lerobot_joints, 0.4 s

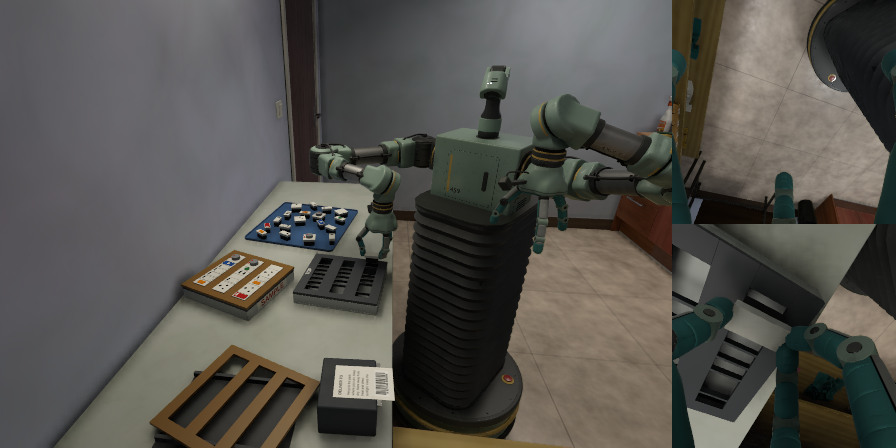R joints 90 33 -91 125 -126 111 114, 388 -118 83, 0 -3 -100, -53 84 -3, 28, tips 0 -49 148, 6 6 145, -6 7 145. L joints 117 58 -81 120 -114 140 -75, 356 280 295, 0 0 -100, 0 -100 0, 142, tips 0 82 147, 71 -41 147, -71 -41 147. Torso joints 320. Base. Camera 1165 514 658, -62 -66 -43, -72 69 -1
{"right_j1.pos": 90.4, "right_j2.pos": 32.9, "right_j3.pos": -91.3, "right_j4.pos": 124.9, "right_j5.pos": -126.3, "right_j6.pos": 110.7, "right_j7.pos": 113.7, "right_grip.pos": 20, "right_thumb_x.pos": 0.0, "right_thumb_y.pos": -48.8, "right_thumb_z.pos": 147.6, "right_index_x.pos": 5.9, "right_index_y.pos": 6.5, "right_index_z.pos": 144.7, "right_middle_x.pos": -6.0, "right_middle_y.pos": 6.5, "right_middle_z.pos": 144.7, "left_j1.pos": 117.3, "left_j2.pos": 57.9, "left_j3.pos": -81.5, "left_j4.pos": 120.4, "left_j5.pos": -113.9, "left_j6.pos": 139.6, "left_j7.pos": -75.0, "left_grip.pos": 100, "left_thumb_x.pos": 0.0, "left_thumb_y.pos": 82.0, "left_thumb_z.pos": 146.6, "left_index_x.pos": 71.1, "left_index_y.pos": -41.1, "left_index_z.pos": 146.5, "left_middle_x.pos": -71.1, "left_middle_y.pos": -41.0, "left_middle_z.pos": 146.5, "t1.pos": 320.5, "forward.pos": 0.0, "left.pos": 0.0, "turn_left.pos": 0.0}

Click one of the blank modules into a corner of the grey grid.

{"right_j1.pos": 87.4, "right_j2.pos": 32.9, "right_j3.pos": -93.1, "right_j4.pos": 124.6, "right_j5.pos": -129.3, "right_j6.pos": 108.7, "right_j7.pos": 114.6, "right_grip.pos": 9, "right_thumb_x.pos": 0.0, "right_thumb_y.pos": -26.7, "right_thumb_z.pos": 143.6, "right_index_x.pos": -5.6, "right_index_y.pos": -4.1, "right_index_z.pos": 135.8, "right_middle_x.pos": 5.6, "right_middle_y.pos": -4.0, "right_middle_z.pos": 135.8, "left_j1.pos": 117.3, "left_j2.pos": 57.9, "left_j3.pos": -81.5, "left_j4.pos": 120.4, "left_j5.pos": -113.9, "left_j6.pos": 139.6, "left_j7.pos": -75.0, "left_grip.pos": 100, "left_thumb_x.pos": 0.0, "left_thumb_y.pos": 82.0, "left_thumb_z.pos": 146.6, "left_index_x.pos": 71.1, "left_index_y.pos": -41.1, "left_index_z.pos": 146.5, "left_middle_x.pos": -71.1, "left_middle_y.pos": -41.0, "left_middle_z.pos": 146.5, "t1.pos": 320.5, "forward.pos": 0.0, "left.pos": -0.1, "turn_left.pos": 0.0}
